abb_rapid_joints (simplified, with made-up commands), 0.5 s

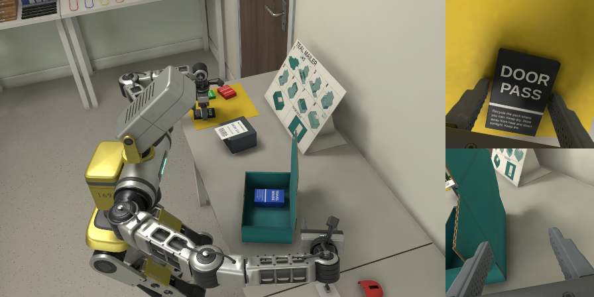R joints 96 34 -94 39 -18 87 -86, 593 -173 179, -1 93 -37, 100 1 0, 66. L joints 94 129 -90 117 -91 93 0, 154 544 13, -1 0 -100, 21 -98 0, 69. Torso joints 265. Base. Camera 460 -965 1187, -11 73 -67, 99 10 -6
T_ROB_R: MoveAbsJ [95.6,33.9,-94.2,39.0,-18.4,87.2,-85.7], v10, fine, tool0;
T_ROB_R: g_MoveTo 65.8;
T_ROB_L: MoveAbsJ [93.6,129.1,-90.4,117.3,-90.9,93.5,0.1], v10, fine, tool0;
T_ROB_L: g_MoveTo 69.4;
Set_torso [265.2];
Set_base [0.0,0.0,0.0];

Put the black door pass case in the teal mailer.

T_ROB_L: g_MoveTo 62.4;
Set_base [-0.1,0.0,0.0];
